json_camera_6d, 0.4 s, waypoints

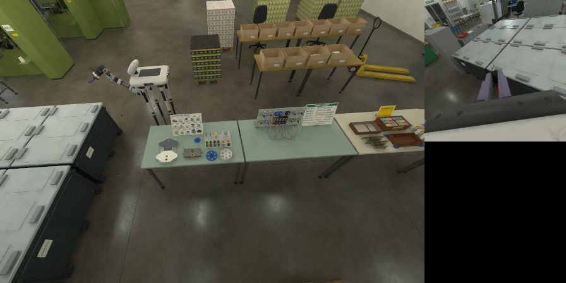R -1499 -734 1974, -66 75 -4, -67 -57 46, 13. Base. Camera 1783, -4 -59 -81
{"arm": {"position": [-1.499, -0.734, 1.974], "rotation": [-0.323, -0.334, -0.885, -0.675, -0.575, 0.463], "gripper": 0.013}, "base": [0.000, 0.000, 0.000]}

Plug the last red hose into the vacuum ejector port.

{"arm": {"position": [-1.498, -0.735, 1.973], "rotation": [-0.323, -0.334, -0.886, -0.675, -0.575, 0.463], "gripper": 0.000}, "base": [0.009, 0.003, 0.002]}
